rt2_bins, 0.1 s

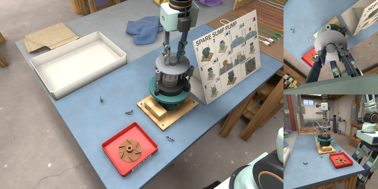R 489 -63 285, 1 0 -100, -23 -97 -1, 34. Base. Camera 65 292 724, 57 -30 -76, -50 -87 -3

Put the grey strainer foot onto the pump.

0 128 128 126 128 128 128 210 128 128 128
